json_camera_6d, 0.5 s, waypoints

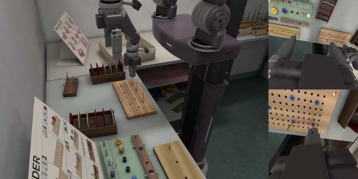R -10 -86 1217, 0 82 58, -62 -46 64, 3. L -70 -133 704, -1 82 58, -32 -55 77, 94. Base. Camera 718, 1 -82 -58
{"right": {"position": [-0.010, -0.086, 1.217], "rotation": [-0.787, 0.355, -0.506, -0.618, -0.457, 0.640], "gripper": 0.003}, "left": {"position": [-0.070, -0.133, 0.704], "rotation": [-0.947, 0.180, -0.265, -0.320, -0.546, 0.774], "gripper": 0.094}, "base": [0.000, 0.000, 0.000]}

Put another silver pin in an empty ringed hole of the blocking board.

{"right": {"position": [-0.010, -0.075, 1.225], "rotation": [-0.786, 0.355, -0.506, -0.618, -0.457, 0.640], "gripper": 0.000}, "left": {"position": [-0.070, -0.133, 0.704], "rotation": [-0.947, 0.179, -0.266, -0.320, -0.546, 0.774], "gripper": 0.094}, "base": [0.000, 0.000, 0.000]}
